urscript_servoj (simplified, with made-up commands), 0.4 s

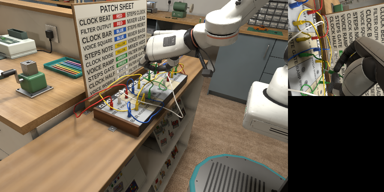R joints -45 3 133 -102 50 61, 534 204 134, 39 -54 -75, 86 49 10, 0, tips 25 52 155, 26 77 157, 9 64 89, -14 61 79, -31 59 72. Torso joints 459. Base. Camera 245 830 421, 40 -76 -51, -87 -50 6
servoj([-0.7768, 0.0561, 2.3223, -1.7885, 0.8658, 1.0642])
rq_move(255)
set_thumb([0.025, 0.052, 0.155])
set_index([0.026, 0.077, 0.157])
set_middle([0.009, 0.064, 0.089])
set_ring([-0.014, 0.061, 0.079])
set_little([-0.031, 0.059, 0.072])
set_torso([0.459])
set_base([0.000, 0.000, 0.0000])

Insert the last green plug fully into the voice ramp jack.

servoj([-0.7738, 0.1772, 2.2877, -1.7851, 0.8595, 1.0682])
rq_move(254)
set_thumb([0.026, 0.058, 0.152])
set_index([0.027, 0.073, 0.156])
set_little([-0.031, 0.059, 0.073])
